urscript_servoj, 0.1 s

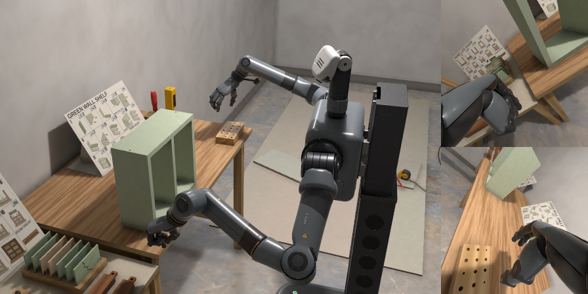R joints 18 73 4 86 95 -76 -56, 579 -507 175, 21 -12 -97, 60 80 3, 70, tips 17 4 124, 27 89 125, 6 90 125, -16 90 121. L joints -3 56 2 123 43 -73 26, 520 382 83, 0 2 -100, -100 0 0, 0, tips 23 -44 81, 23 -47 124, 6 -44 75, -13 -40 67. Torso joints 562. Base. Camera -9 1461 1092, 26 -84 -48, -96 -29 -1
servoj([0.3197, 1.2712, 0.0698, 1.5023, 1.6611, -1.3292, -0.9807]) # right
rq_move(70) # right
set_thumb([0.017, 0.004, 0.124]) # right
set_index([0.027, 0.089, 0.125]) # right
set_middle([0.006, 0.090, 0.125]) # right
set_ring([-0.016, 0.090, 0.121]) # right
servoj([-0.0597, 0.9768, 0.0274, 2.1456, 0.7475, -1.2752, 0.4551]) # left
rq_move(255) # left
set_thumb([0.023, -0.044, 0.081]) # left
set_index([0.023, -0.047, 0.124]) # left
set_middle([0.006, -0.044, 0.075]) # left
set_ring([-0.013, -0.040, 0.067]) # left
set_torso([0.562])
set_base([0.000, 0.000, 0.0000])

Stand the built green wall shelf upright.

servoj([0.2655, 1.2846, 0.0726, 1.6519, 1.6093, -1.2701, -0.7517]) # right
rq_move(104) # right
set_thumb([0.017, 0.008, 0.124]) # right
set_index([0.026, 0.080, 0.125]) # right
set_middle([0.006, 0.080, 0.125]) # right
set_ring([-0.015, 0.080, 0.121]) # right
servoj([-0.0605, 0.9759, 0.0266, 2.1417, 0.7474, -1.2719, 0.4524]) # left
set_thumb([0.023, -0.045, 0.081]) # left
set_index([0.024, -0.047, 0.124]) # left
set_base([0.000, 0.000, 0.0002])
